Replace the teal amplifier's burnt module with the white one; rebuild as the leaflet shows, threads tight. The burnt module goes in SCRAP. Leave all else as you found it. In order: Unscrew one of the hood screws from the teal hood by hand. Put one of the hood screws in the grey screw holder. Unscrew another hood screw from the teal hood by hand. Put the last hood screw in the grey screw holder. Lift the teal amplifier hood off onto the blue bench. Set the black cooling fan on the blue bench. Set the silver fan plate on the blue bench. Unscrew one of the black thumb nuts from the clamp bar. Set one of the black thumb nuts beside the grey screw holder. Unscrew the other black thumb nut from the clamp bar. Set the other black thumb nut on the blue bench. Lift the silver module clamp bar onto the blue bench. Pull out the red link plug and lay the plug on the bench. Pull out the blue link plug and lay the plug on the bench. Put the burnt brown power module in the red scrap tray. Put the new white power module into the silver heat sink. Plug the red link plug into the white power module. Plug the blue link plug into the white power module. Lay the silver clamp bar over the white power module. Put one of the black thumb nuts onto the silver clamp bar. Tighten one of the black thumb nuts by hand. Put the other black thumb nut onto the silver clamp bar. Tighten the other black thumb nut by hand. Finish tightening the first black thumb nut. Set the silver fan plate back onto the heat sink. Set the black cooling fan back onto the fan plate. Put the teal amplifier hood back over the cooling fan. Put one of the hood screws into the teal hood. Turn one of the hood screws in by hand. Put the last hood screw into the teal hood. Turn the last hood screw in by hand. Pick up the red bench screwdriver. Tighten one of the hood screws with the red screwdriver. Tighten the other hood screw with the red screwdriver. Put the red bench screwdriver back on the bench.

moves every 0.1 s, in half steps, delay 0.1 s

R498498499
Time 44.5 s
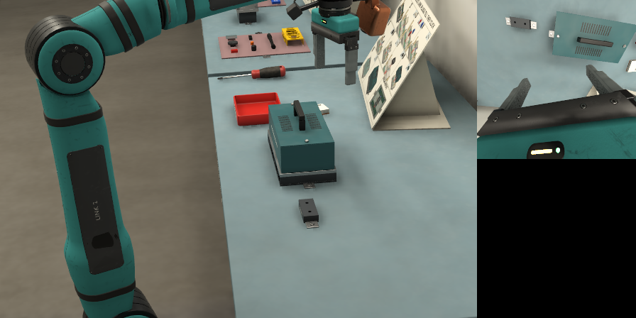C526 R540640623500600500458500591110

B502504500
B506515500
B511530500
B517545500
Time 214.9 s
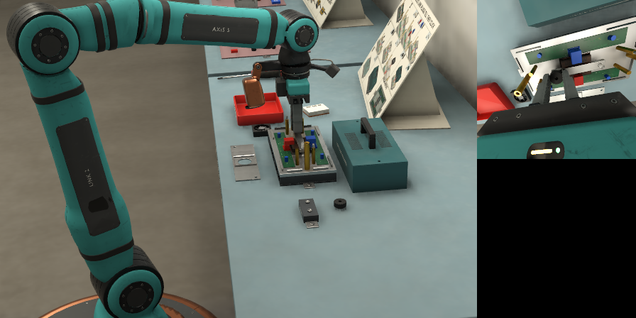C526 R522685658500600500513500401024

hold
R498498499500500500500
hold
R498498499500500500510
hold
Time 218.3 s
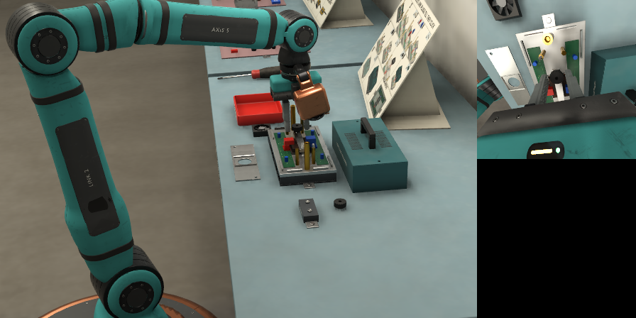C526 R522685658500600500600499504034

R498498499500568500500
R498498499500528500500
hold
hold
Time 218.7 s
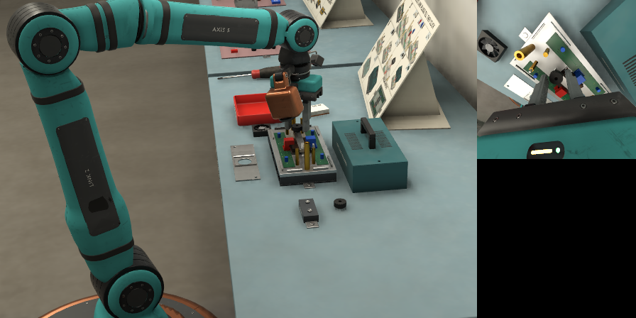C526 R522685658500600500589500454034

hold
R498498499500498500466
hold
hold
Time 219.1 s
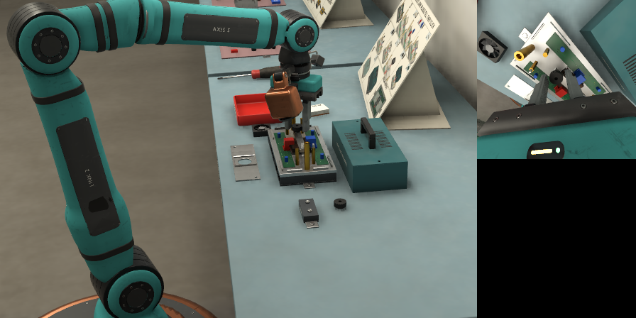C526 R522685658500600500589500454025

hold
R498498499500476500500
R498498499500432500500
R498498499500390500500
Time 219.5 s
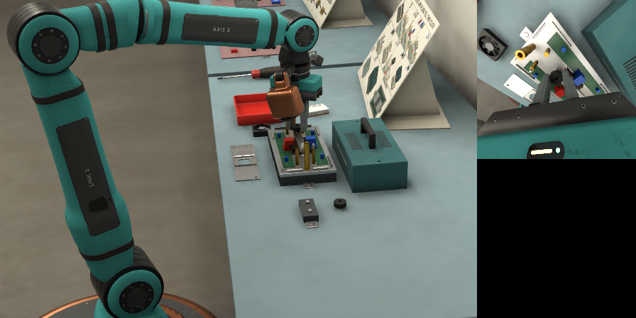C526 R522685658500600500592500460024

R498498499500368500500
R498498499500364500500
R498498499500362500500
R498498499500362500500
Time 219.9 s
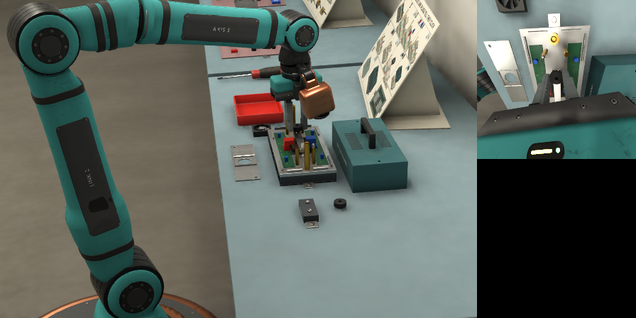C526 R522685658500600500594500535024

R498498499500362500500
R498498499500362500500
R498498499500362500500
R498498499500362500500
